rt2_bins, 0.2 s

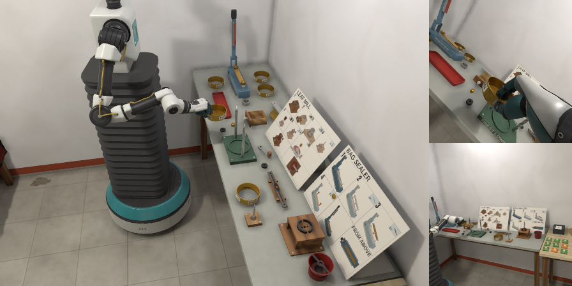R 416 -225 177, 40 23 -89, 77 44 46, 0, tips 15 40 124, 24 55 125, 6 55 125, -10 43 56, -22 41 51. Base. Camera 496 -1667 1215, -2 76 -65, 100 3 0

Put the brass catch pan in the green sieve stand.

0 133 118 121 128 128 123 254 128 128 128 128 128 128 128 128 128 128 128 128 128 128 128 128 128 128
